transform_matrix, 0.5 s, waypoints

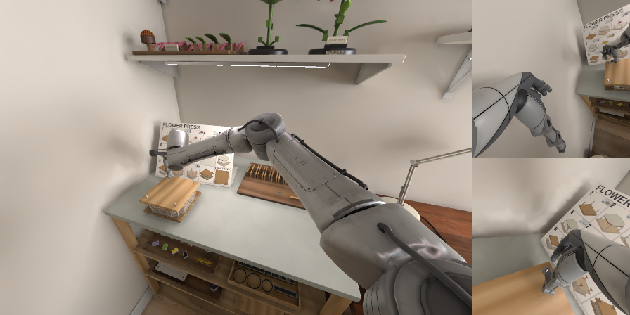R 846 -42 95, 0 21 -98, 100 0 0, 13, tips 16 30 123, 18 72 124, 7 47 80, -11 43 71. L 604 303 379, 0 0 -100, -100 0 0, 104, tips 9 10 133, 25 -112 135, 6 -113 135, -11 -113 131. Base. Head -27 30. Camera 138 -39 558, 77 -39 -51, -45 -89 0
right matrix: 0.001 1.000 0.005 0.846 0.977 -0.002 0.214 -0.042 0.214 0.004 -0.977 0.095; gripper: 0.013; thumb: 0.016 0.030 0.123; index: 0.018 0.072 0.124; middle: 0.007 0.047 0.080; ring: -0.011 0.043 0.071
left matrix: 0.000 -1.000 -0.003 0.604 -1.000 0.000 0.001 0.303 -0.001 0.003 -1.000 0.379; gripper: 0.104; thumb: 0.009 0.010 0.133; index: 0.025 -0.112 0.135; middle: 0.006 -0.113 0.135; ring: -0.011 -0.113 0.131
base: 0.000 0.000 0.000
head: -0.467 0.528

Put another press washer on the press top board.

right matrix: 0.001 1.000 0.003 0.843 0.977 -0.002 0.214 -0.052 0.214 0.003 -0.977 0.121
left matrix: 0.000 -1.000 -0.003 0.604 -1.000 0.000 0.002 0.303 -0.002 0.003 -1.000 0.379
